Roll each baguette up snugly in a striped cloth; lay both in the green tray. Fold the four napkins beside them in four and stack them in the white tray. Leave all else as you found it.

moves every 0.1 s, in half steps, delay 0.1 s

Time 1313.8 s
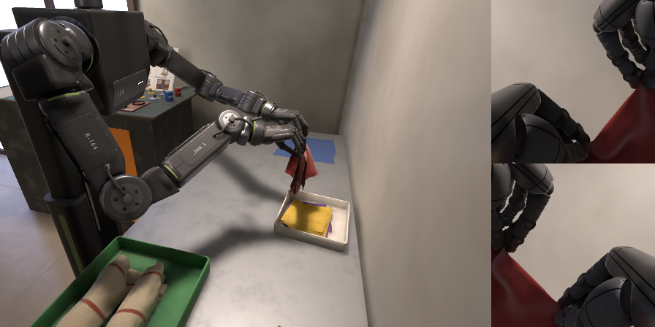C528 R538580418565576499576436507000t513532605i518543606m504545605r489538603l476540592e439584367 L544580441556576469437564544000t512465604i519457606m503456604r489461602l477460592e464564528

hold
hold
hold
R497508498e500508500 L497508501e503502502
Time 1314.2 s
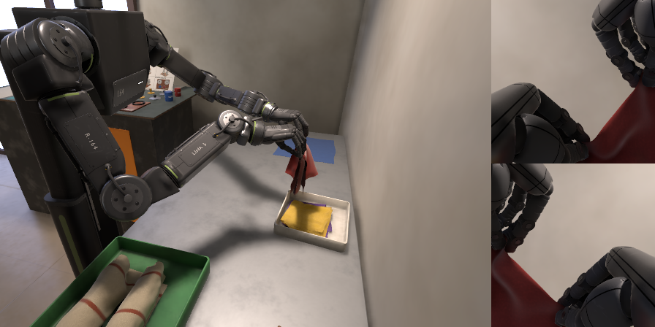C528 R538580418565576499576435507000t513532605i518543606m504545605r489538603l476540592e439584367 L544580441557576469437565544000t512465604i519457606m503456604r489461602l477460592e464564528

R497524498e500524500 L497522501e503518502
R497542498e500540500 L497542501e502538501
R498556499e499552502 L497556501e498552499
R498560499e499554502 L497562501e499558497
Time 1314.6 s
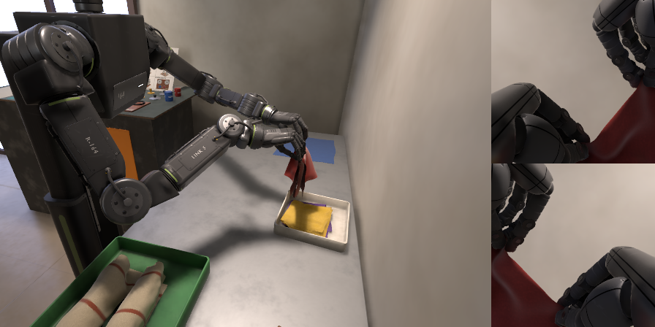C528 R538584418565576499576435507000t513532605i518543606m504545605r489538603l476540592e438587367 L544584441557576469437565544000t512465604i519457606m503456604r489461602l477460592e464567528

R498558499e500554500 L497558501e499556497
R498554499e500554500 L498554499e501554498
R497546498e503552499 L498546499e504550500
R497532498e505542499 L498532499e506538501
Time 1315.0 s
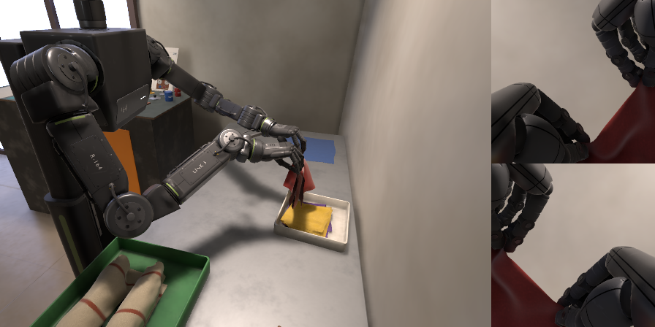C528 R538594418565576499576435507000t513532605i518543606m504545605r489538603l476540592e438596367 L544594441557576469437565544000t512465604i519457606m503456604r489461602l477460592e463576528

Re506524497
hold
L497500501
hold
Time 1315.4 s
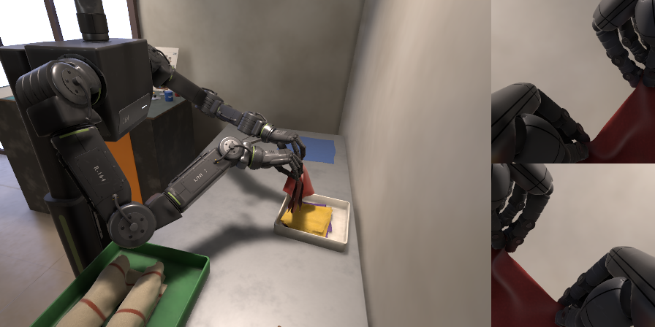C528 R538598418565576499576435507000t513532605i518543606m504545605r489538603l476540592e439602367 L544598441557576469437565544000t512465604i519457606m503456604r489461602l477460592e464581528

hold
hold
hold
hold
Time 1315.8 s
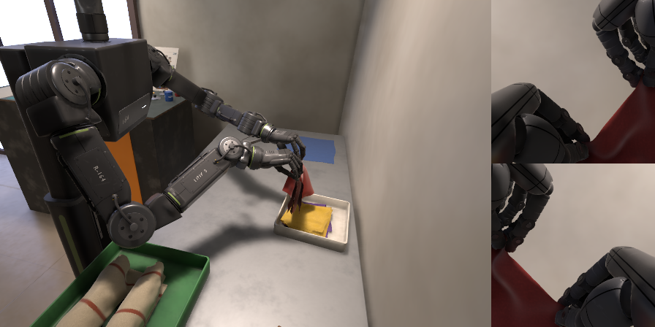C528 R538598418565576499576435507000t513532605i518543606m504545605r489538603l476540592e439602367 L544598441557576469437565544000t512465604i519457606m503456604r489461602l477460592e464581528

hold
hold
hold
R498498499
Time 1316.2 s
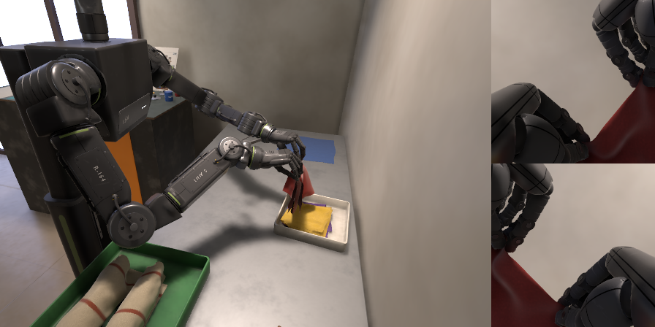C528 R538598418565576499576435507000t513532605i518543606m504545605r489538603l476540592e439602367 L544598441557576469437565544000t512465604i519457606m503456604r489461602l477460592e464581528

hold
hold
R501498498499502497500 L503498499
R508500495 L509498496499502497500
R517500491499502495500 L518500492499504495500
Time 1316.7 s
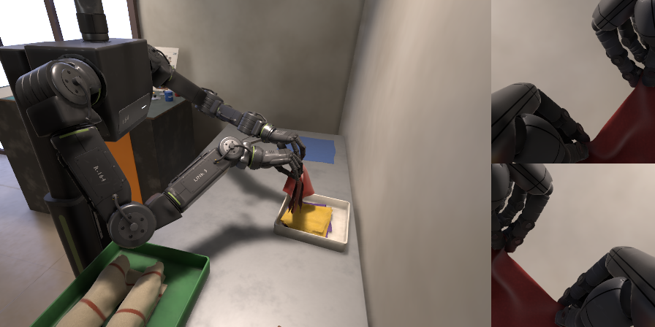C528 R538598418565576499576435506000t513532605i518543606m504545605r489538603l476540592e439602367 L544598441557576469437565544000t512465604i519457606m503456604r489461602l477460592e464581528

R526500487498504492500 L529500489497504494500
R537500485497506489500 L541500485496506491500
R543502481497508489500 L551500481495508488500
R552502479495508488500 L559500479495508485500
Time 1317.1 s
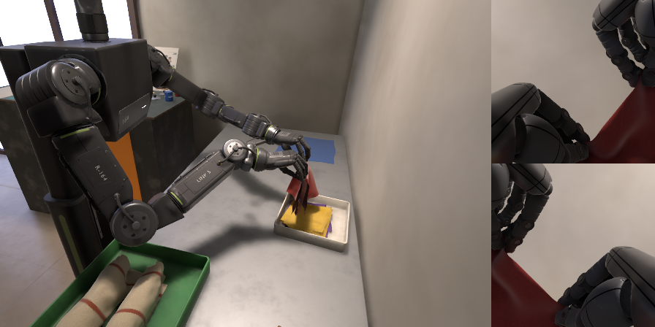C528 R542598416568573497574432506000t513532605i518543606m504545605r489538603l476540592e440602368 L549598439558574467440567544000t512465604i519457606m503456604r489461602l477460592e466582525

R555502477495508485500 L563502477495508485500
R558504476495508485500 L565504476495508485500
R559506475495508485500e531486518 L566504474495508485500
R561508476496506486500e538478511 L566506474495506485500
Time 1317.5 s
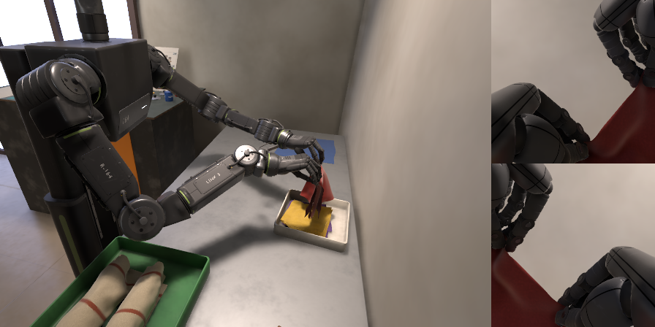C528 R552599413573568491569427504000t513532605i518544606m504545605r489538603l476540592e443601372 L560599435562568462448573545000t512465604i519457606m503456604r489461602l477460592e469583517

R561510476496506486500e542474504 L566510474496504486500
R559512475495504488500e540474507 L561514476497502489500
R554514476497502489500e536476514 L555516477496502491500
R547514479498500492500e530480516 L546514481498500492500
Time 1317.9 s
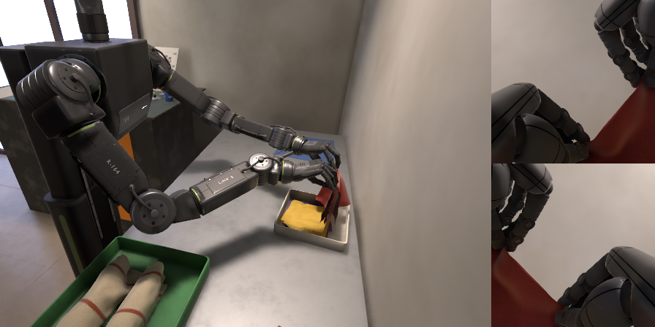C528 R563600409577562487563423503000t513532605i518544606m504545605r489538603l476540592e449597374 L571600431566562458455577545000t512465604i519457606m503456604r489461602l477460592e473584504

R538512483497500494500 L537512485497500494500
R526508487 L525510489
R517506491 L516506493499500497500
L506502497
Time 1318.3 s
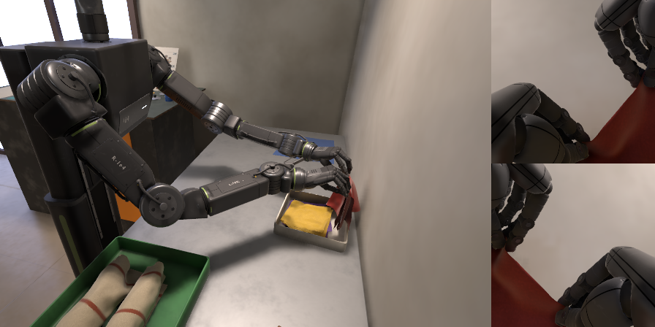C528 R570603406580559486560420504000t513532605i518544606m504545605r489538603l476540592e454594376 L579603428568559456458580543000t512465604i519457606m503456604r489461602l477460592e475583492

L501498498
hold
R498498499 L497498501
hold
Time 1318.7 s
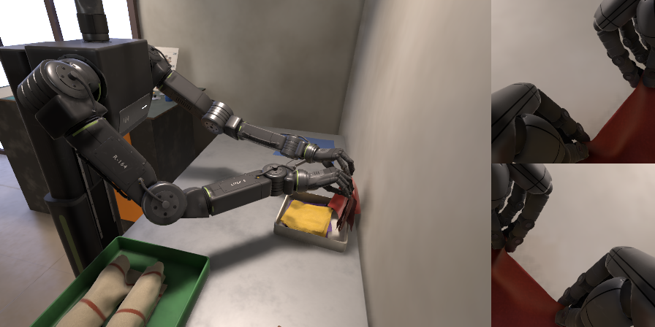C528 R571603405580559486560420505000t513532605i518544606m504545605r489538603l476540592e454594376 L580603427568559456459580543000t512465604i519457606m503456604r489461602l477460592e476582489

hold
hold
hold
hold
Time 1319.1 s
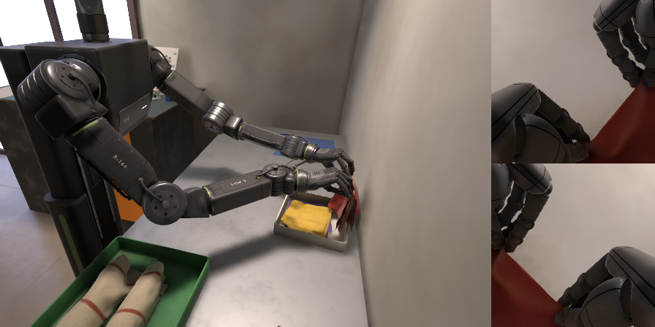C528 R572603405580559486560420505000t513532605i518544606m504545605r489538603l476540592e455594376 L580603427568559456459580543000t512465604i519457606m503456604r489461602l477460592e476582489

R498502499 L497500501
R498506499499500497500 L497506501499500497500
R498512499 L500512500
R499518497499500495500 L500520500498498496500
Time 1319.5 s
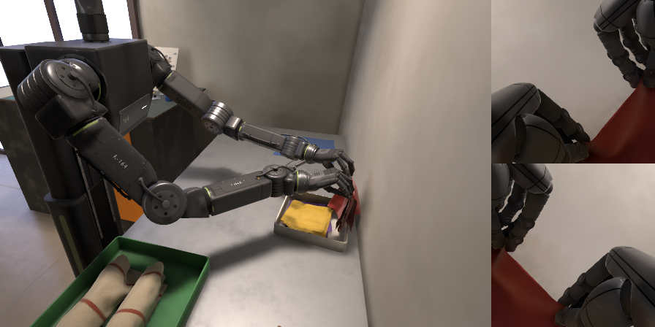C528 R572604405580558486559420505000t513532605i518544606m504545605r489538603l476540592e455594377 L580604427568558456459580543000t512465604i519457606m503456604r489461602l477460592e476582489

R501524498 L502524501499498495500
R501526498498500496500 L498526499
R500520500 L498520499
R498514499499500497500 L497514501499500497500
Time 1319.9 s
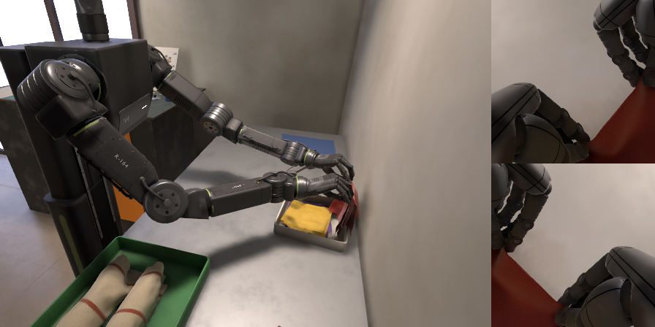C528 R572608405581556485558418505000t513532605i518544606m504545606r489538603l476540592e455594378 L581608427570556456461582542000t512465604i519457606m503456604r489461602l477460592e476581483

L497506501
hold
hold
hold
